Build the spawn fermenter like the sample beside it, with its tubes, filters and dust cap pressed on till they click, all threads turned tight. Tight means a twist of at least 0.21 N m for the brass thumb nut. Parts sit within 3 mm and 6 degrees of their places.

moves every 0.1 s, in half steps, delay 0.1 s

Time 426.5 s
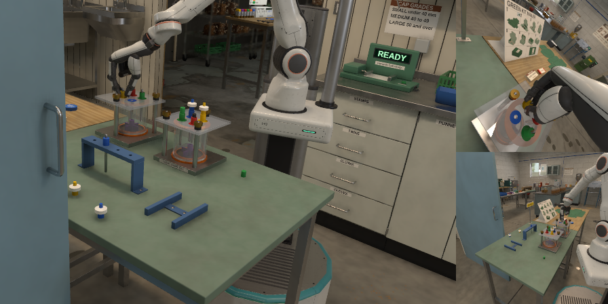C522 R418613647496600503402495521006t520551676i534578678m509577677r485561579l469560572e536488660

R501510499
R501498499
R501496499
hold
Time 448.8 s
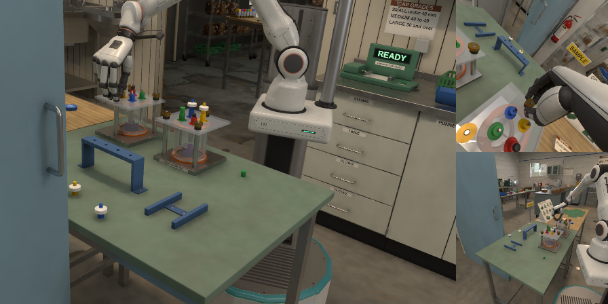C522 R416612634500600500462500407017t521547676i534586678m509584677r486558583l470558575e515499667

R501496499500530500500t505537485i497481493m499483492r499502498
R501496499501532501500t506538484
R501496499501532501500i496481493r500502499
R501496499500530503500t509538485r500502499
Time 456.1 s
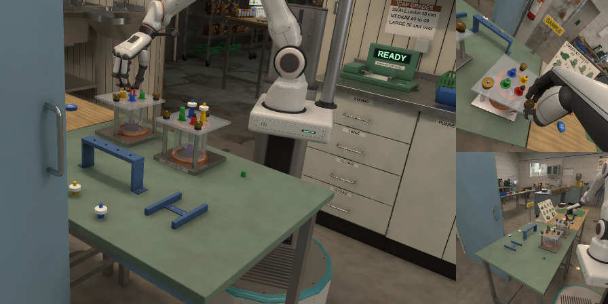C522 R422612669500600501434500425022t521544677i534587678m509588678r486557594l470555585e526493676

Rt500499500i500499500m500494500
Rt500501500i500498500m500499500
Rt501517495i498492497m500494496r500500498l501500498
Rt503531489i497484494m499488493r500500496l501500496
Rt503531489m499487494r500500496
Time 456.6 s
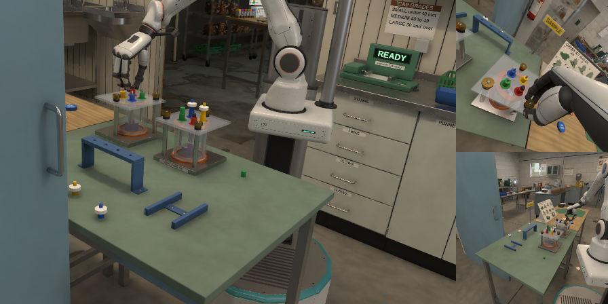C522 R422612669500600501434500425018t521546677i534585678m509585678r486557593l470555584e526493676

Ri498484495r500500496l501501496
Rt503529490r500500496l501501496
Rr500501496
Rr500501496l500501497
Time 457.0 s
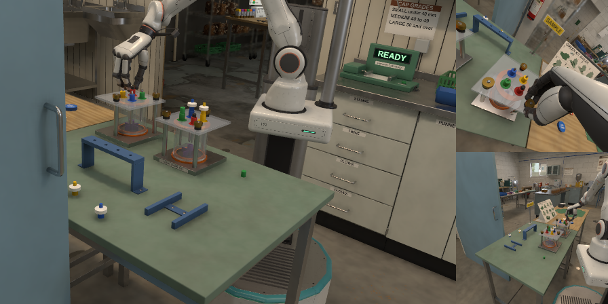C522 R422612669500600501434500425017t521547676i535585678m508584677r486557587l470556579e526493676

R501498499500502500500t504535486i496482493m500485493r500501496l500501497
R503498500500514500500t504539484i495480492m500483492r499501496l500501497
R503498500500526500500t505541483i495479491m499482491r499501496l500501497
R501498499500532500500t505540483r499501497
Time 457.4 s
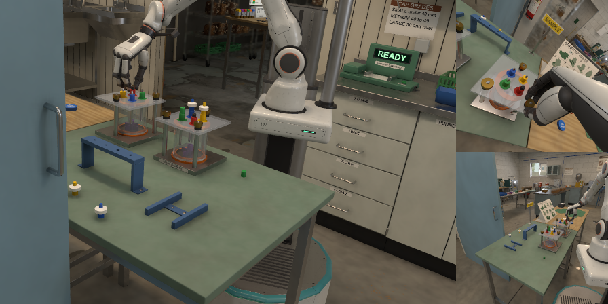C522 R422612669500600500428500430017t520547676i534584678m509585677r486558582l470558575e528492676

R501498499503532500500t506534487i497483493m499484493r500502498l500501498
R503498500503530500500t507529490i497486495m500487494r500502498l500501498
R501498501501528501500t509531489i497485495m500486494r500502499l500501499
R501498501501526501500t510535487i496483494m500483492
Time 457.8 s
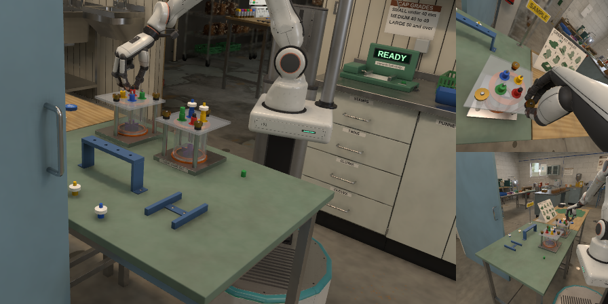C522 R422612669501600501414501448016t517547676i534583678m508586678r486560579l469559572e532490673

R501496501501524501500t511538484i496481492m499481491
R501498499501524501500t512539484i495479492m499480491
R500498500500524500500
R500496500500518500500i495480492
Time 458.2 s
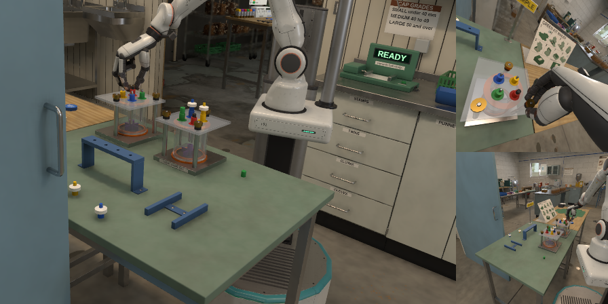C522 R422612669500600500406500465015t516548676i535583678m508585678r486561579l469560572e535489672

R500496500501510501500t514539484
R500496500503508500500
R500496500503510500500
R501498501500510500500t515540483
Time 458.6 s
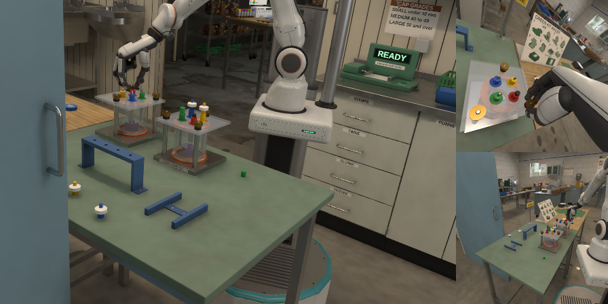C522 R422612669501600501404501472015t516548676i535583678m508585678r486561579l469560572e536488671

R501496501500508500500
R501498501500508500500
R501498501501510501500
R501498501501510501500t517540483i495479491
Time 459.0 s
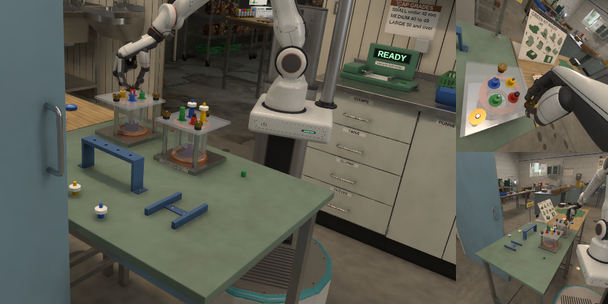C522 R422612669500600500402500478015t516548676i535583678m508585678r486561579l469560572e537488670

R501498501501510499500
R501498501501510499500
R500498500500508500500
R503498500500508500500
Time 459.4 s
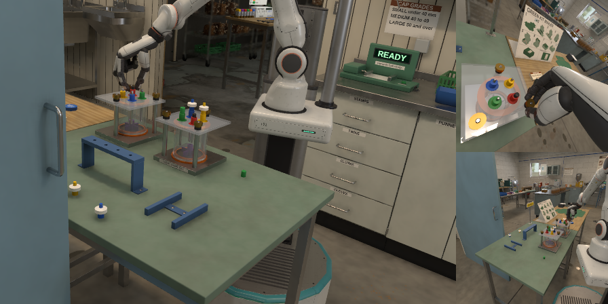C522 R422612669500600501401501484015t517548676i535583678m508585678r486561579l469560572e538488670

R501498499500500500500t518540482
hold
hold
hold
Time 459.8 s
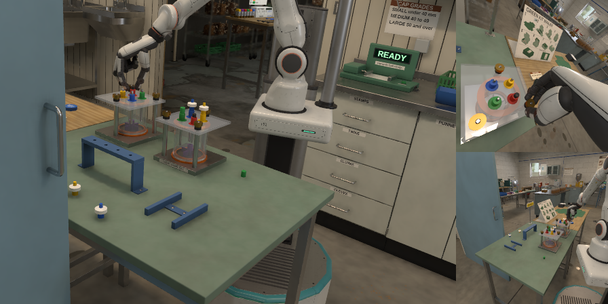C522 R422612669500600501401501483015t518548676i535584678m508584678r486561579l469560572e538488670

hold
Rt517538484m500482491
Rt509519494i497490496m500491496
R501496499t500499500i500501500m499500500
Rm499501500
R501494499t501499500i500502500m500501500
Rt501499500i500502500m500502500
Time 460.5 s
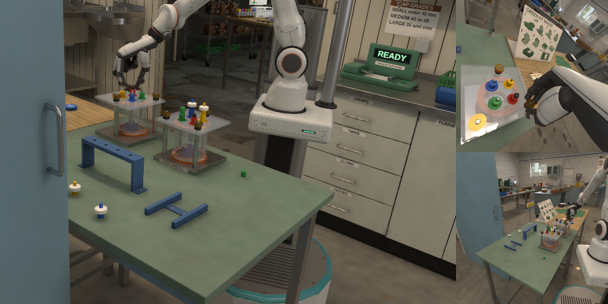C522 R422612669500600501401501484020t516545676i535585678m507586678r486561579l469560572e538488670

Rt501498500i500503500m500503500
Rt503495500i499506500m501506500r500497504l500499502
Rt504496500m501504500r500497509l501497507
R503500500t503498500i499503500r500497509l501498505
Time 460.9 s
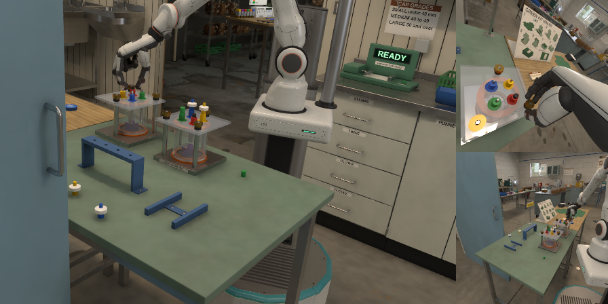C522 R422612669500600501401501484026t518542676i535589678m508590678r486560580l468559573e538488670

R503496500r500499504l501498507
R503476500r500500503l501499506
R504454499500498500500r500500503
R509444495500486500500
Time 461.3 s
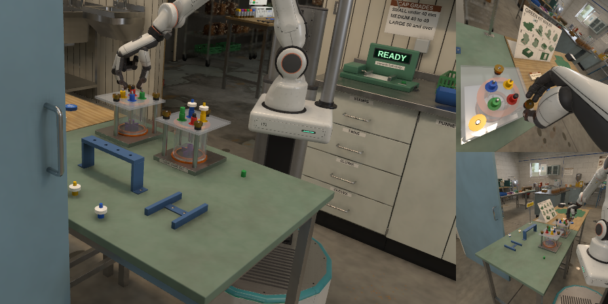C522 R422608669500600501401500484031t521540676i534592678m509592678r486557589l470556582e541487670

R513448491500474500500r500500503l500500502
R516462488500468500500r500500503
R518474487500464500500
R518486487499462499500
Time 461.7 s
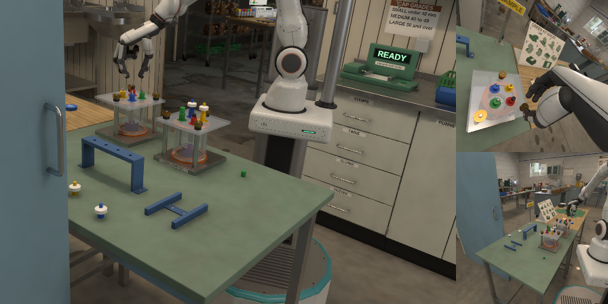C522 R424599667500600501406500465031t521540676i534592678m509592678r486557593l469556585e545486670

R518492487499462499500
R519496485499462499500
R520498487499462499500
R520498487499462499500
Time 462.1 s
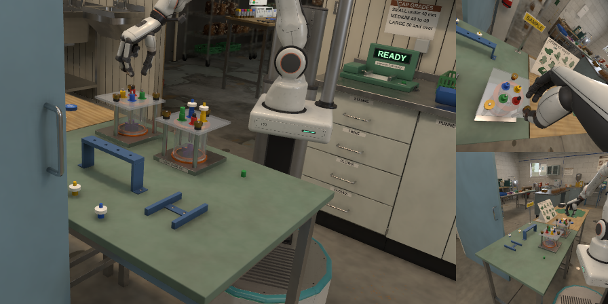C522 R428597664500600501420500440031t521540676i534592678m509592678r486557594l469556585e543486671

R518498487499462499500
R518500487499462499500
R519502488499462499500
R520502487499464499500
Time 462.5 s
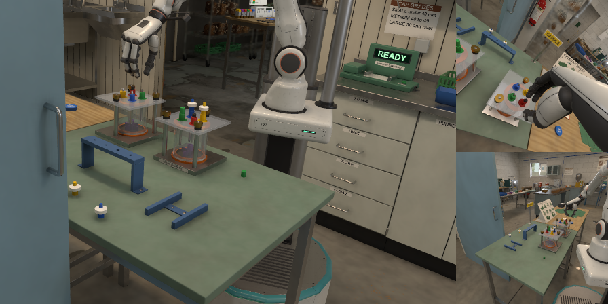C522 R432597661499600501440500420031t521540676i534592678m509592678r486557594l469556585e539487672

R519502485499464499500
R519502485500462497500
R518500487500462497500
R518500487499462499500
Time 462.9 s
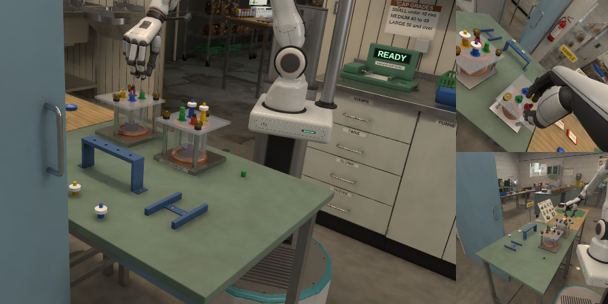C522 R436597659499600501465500406031t521540676i534592678m509592678r486557594l469556585e535489673

R520500487499462499500
R520502487500462497500
R519500485500462497500
R519500485500462497500
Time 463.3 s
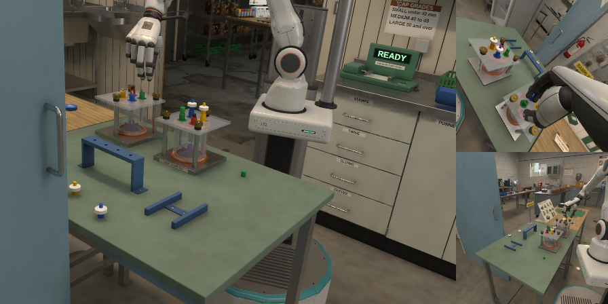C522 R439597656499600500493500400031t521540676i534592678m509592678r486557594l469556585e530491673

R519502485500462500500
R519502485500462500500
R519504485500462497500
R519508485500462497500
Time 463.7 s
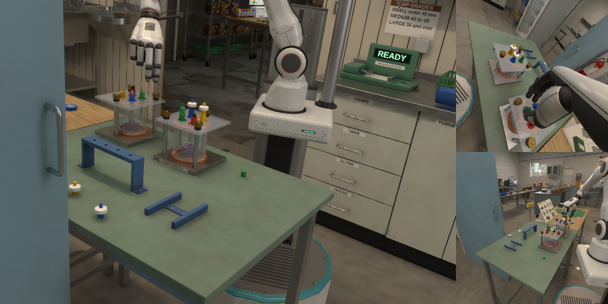C522 R443597654499600500517500402031t521540676i534592678m509592678r486557594l469556585e527492672

R518516487500464497500
R516530488500470497500
R513542491501478499500
R509530495500488500500
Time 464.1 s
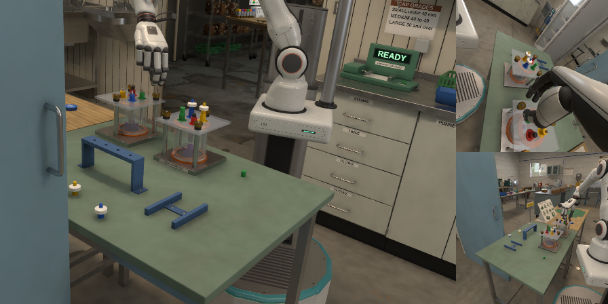C522 R447602651500600500544500410031t521540676i534592678m509592678r486557594l469556585e521495670

hold
R503498500
hold
hold
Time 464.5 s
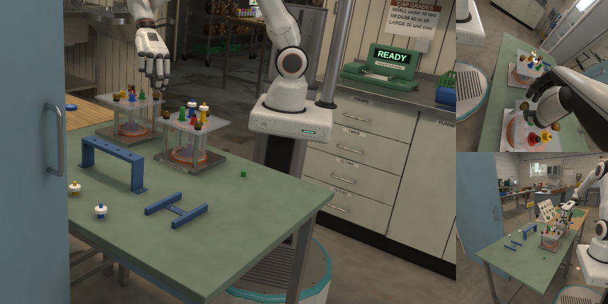C522 R447605650500600500547500412031t521540676i534592678m509592678r486557594l469556585e520496670

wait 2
R501518499
R501536499
R503536500501502499500
R503522500
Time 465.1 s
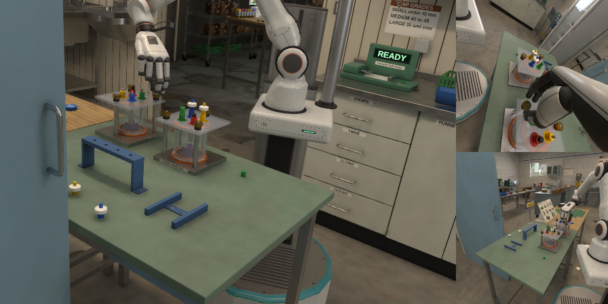C522 R447609650500600500547500412031t521540676i534592678m509592678r486557594l469556585e519497670

R503510500
hold
hold
hold
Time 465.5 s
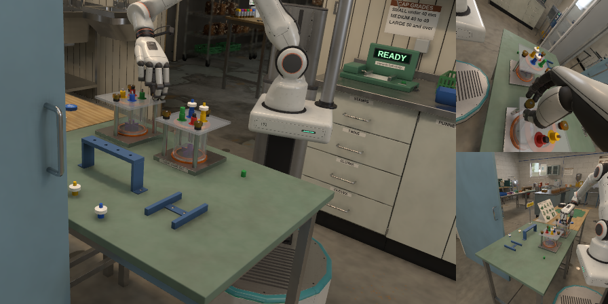C522 R447612650500600500547500411031t521540676i534592678m509592678r486557594l469556585e517498671

Rt501502501i500497500m500497500
Rt501504501i500495500m500495500
Rt501504500i500495500m500495500
Rt500506500i500495500m500495500
Rt500505500i500499500m500499500
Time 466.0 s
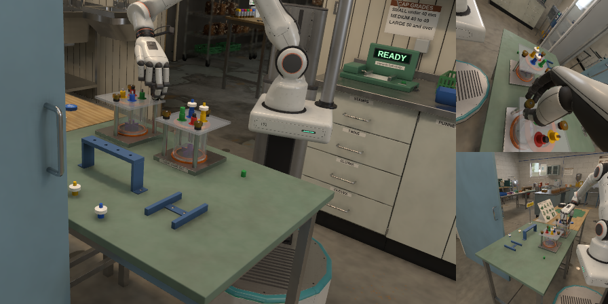C522 R447612650500600500547500411023t522544677i534588678m509588678r486557594l469556585e517498670

Rt500501499i499499499m500498499
Rt501515495i498492497m500492496r500501498l501500498
Rt503530489i497484495m499484493r500500496l501500496
R501498499t505540483i497479492m499480490r500500496
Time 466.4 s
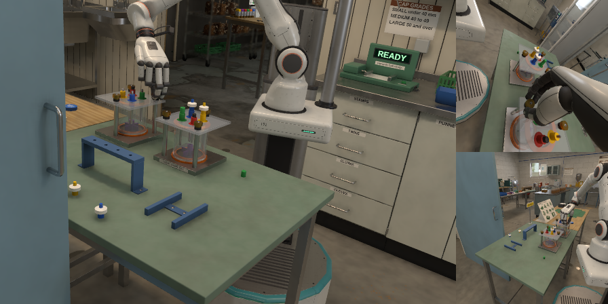C522 R447612650500600500547500412019t521546676i534586678m509586678r486557593l470556584e517498671

Rt505539484i497480493r500500496l501501496
Ri496480493r500500496l501501496
Rm500482492r500500496
Rr500501496l500501497
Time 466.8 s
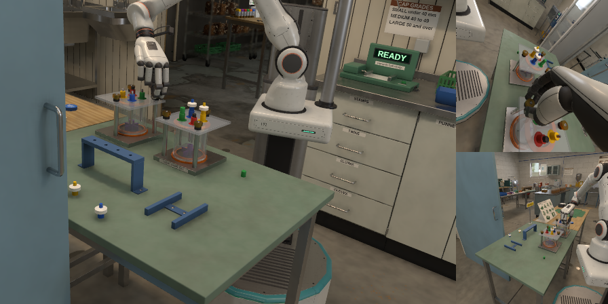C522 R447612650500600500547500412016t521548676i534586678m508584677r486557587l470557578e517498671

R504498499500502500500i496479492r500501496l500501497
R504498499500514500500
R503498500500526500500r499501496l500501497
R503498500499530501500
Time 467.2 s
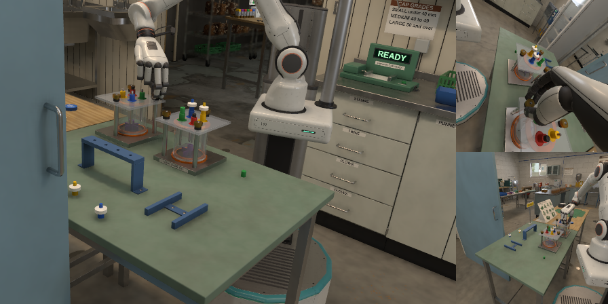C522 R447612650501600500538500407016t520547676i534585678m509584677r486558582l470558575e519497671

R504498499499532501500
R504498499501532501500r500502499l500501499
R503498500501530501500
R503498500500526500500
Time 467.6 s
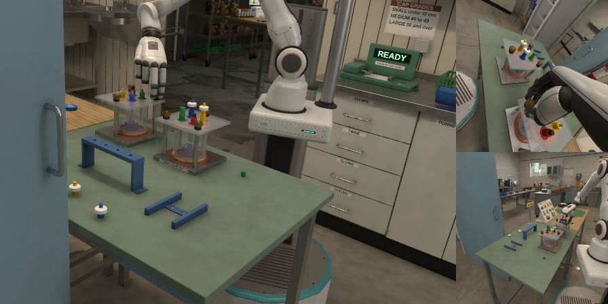C522 R447612650501600500516500401016t519547676i534585678m509585677r486560580l469560573e524494672

R503498500499524501500t508539483r499502499
R503498500500524503500
R504498499501524501500
R503498497501524501500
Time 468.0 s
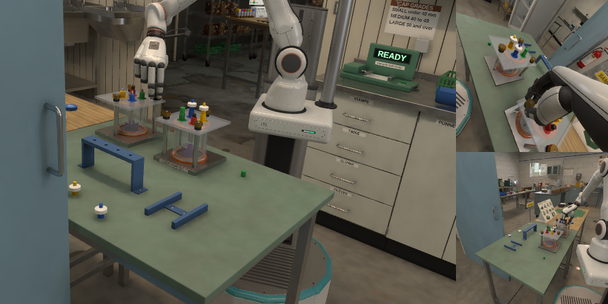C522 R448612650501600500498500400016t518548676i534585678m509585678r485561579l469560573e529491672

R501498499500524500500
R503498500500524500500t510539483
R503498497501524501500
R503498497501524501500
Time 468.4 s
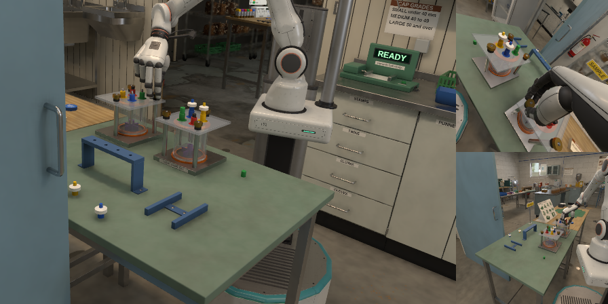C522 R448612650501600500481500402016t518548676i534585678m509585678r485561579l469560573e533489672

R503498497501524501500t512539484m499481491
R501498499501524501500
R501498499501522501500
R501498499500516500500
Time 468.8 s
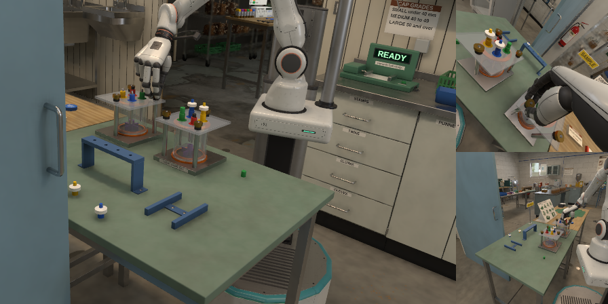C522 R448612650501600501464501407016t518548676i534584678m509586678r485561579l469560573e538488671

R501498499500512500500t513539483
R501498499501510501500
R501498499501508501500
R501498499500510500500t514540483
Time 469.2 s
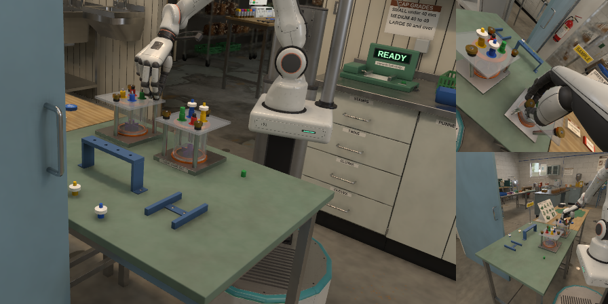C522 R448612650500600501458501409016t518548676i534584678m509586678r485561579l469560573e540487671

R501498499500510500500
R501498499501508501500
R500498500501508501500
R500498500500510500500
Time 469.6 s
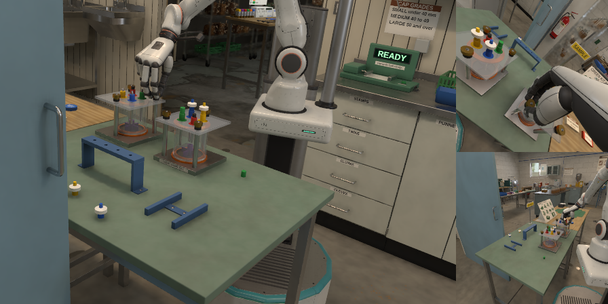C522 R448612650500600501453501412016t521547676i534584677m509586678r485561579l469560573e542487670

R500498500500510500500
R500498500500510500500
R500498500500510500500
R500498500501510501500
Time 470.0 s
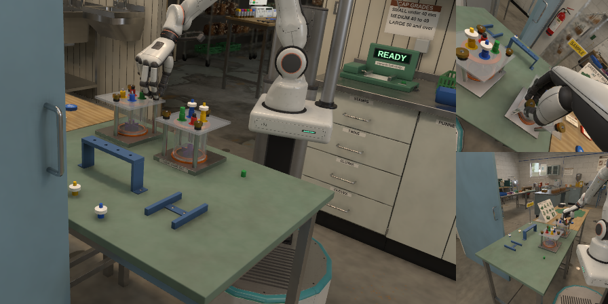C522 R448612650501600500449501414016t521547676i534584677m509586678r485561579l469560573e543486670

R500498500501510501500
R500500500500498500500
hold
Rt512540483m498479490
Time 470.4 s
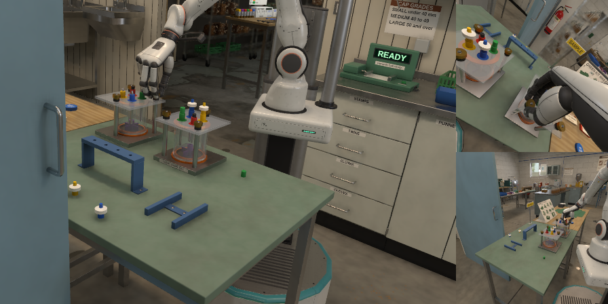C522 R448612650500600500448501415016t521547676i534583677m509586678r485561579l469560573e543486670

hold
hold
R500498500t506523492i498490496m501489495
R500496500t500502500i500499500m501499500
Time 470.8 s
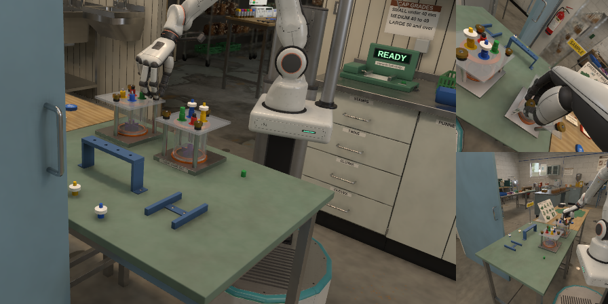C522 R448612650500600500448501415016t522548676i534583677m507586678r485561579l469560573e543486670

R500496500t499499500i500501500m501501500
R500496500t499498500i499501500m500501500
R500496500500500500500t500499499i499502499m500501499
Rt500498499i500502499m500502499
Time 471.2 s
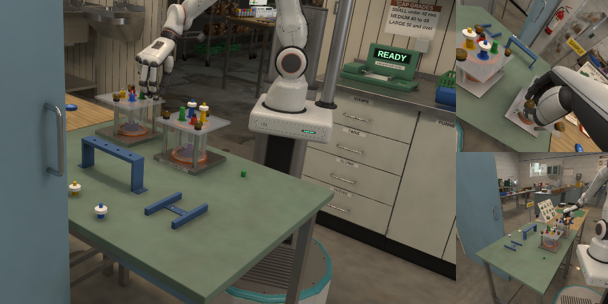C522 R448612650500600500448501415022t521544676i534586678m508588678r485561579l469560573e543486670

Rt500495500i500505500m500505500r500499502l500499502
Ri499506500m500504500r500497509l501497507
R503496500t500499501i499502501m500500501r500498506l501498505
R504476499m501498500r501496506l501498507
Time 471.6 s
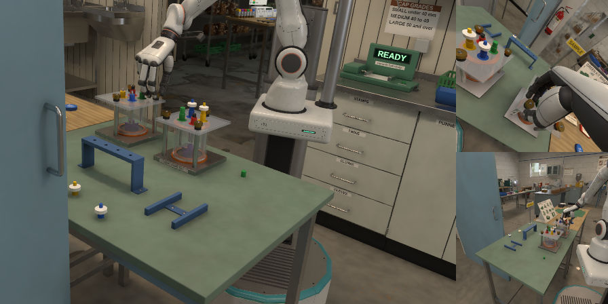C522 R448611650501600500448501415031t521540676i534592678m508592678r486558586l469557578e544486670

R504452496t500502500r500498505l500500504
R510430491500496500500r500498504l500500502
R522422483500490500500r500500503l500500502
R543434464500478500500r500501502
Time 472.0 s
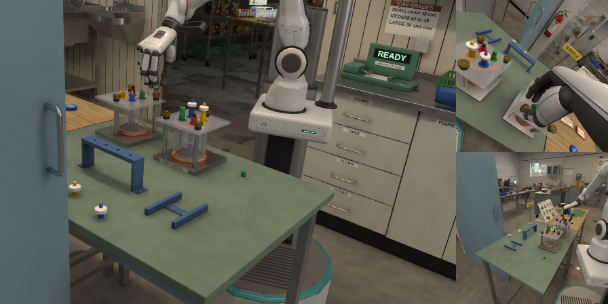C522 R450598648500600500451500413027t521542676i534591678m509590678r486556591l469557582e552484669

R563454445500468497500r500501502
R576478435500464497500r500501502l501499501
R579494433499462499500l501499501
R579502433499460499500
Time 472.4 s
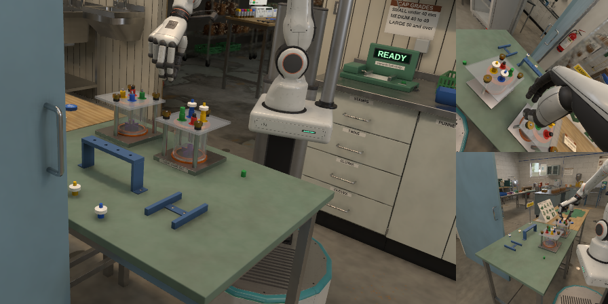C522 R463592638499600501471501404027t521542676i534590678m509590678r486557593l469556584e561483667

R579502433500460497500
R579502433499460496500
R581502431497460497500
R579502433497460497500
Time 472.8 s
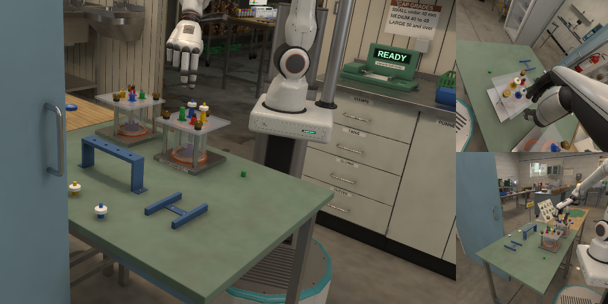C522 R482592622499600501503501400027t521542676i534590678m509590678r486557594l470556584e568483667

R579502433497462497500
R581502431497462497500
R582502433499460499500
R582504433497460497500
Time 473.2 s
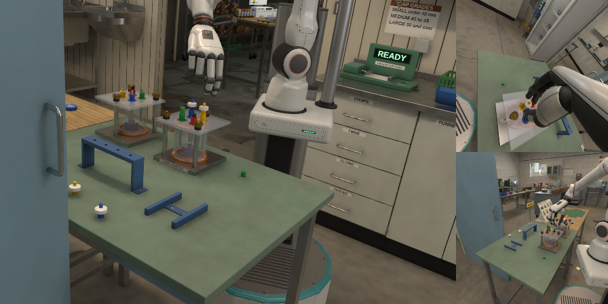C522 R499592607499600501532502405027t521542676i534590678m509590678r486557594l470556584e572483669

R579504433497462497500
R578502434497462497500
R579504433497462497500
R576520435497462497500
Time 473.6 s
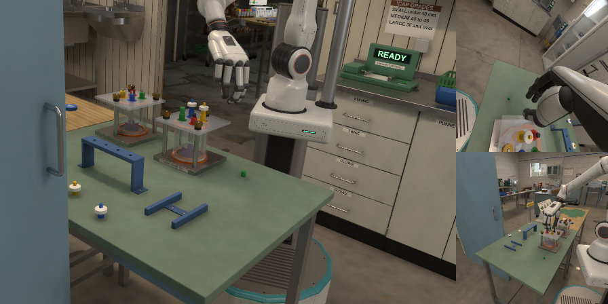C522 R514593595499600501555502416027t521542676i534590678m509590678r486557594l470556584e571483670

R572540439497464497500
R556568454497472497500
R537592469497482497500
R519606485
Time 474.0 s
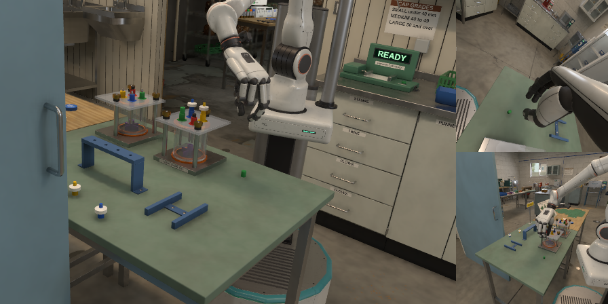C522 R528607583499600502574501432027t521542676i534591678m509590678r486557594l470556584e560483661

R507610496496498498500
R501608501
R500608503
R501594501
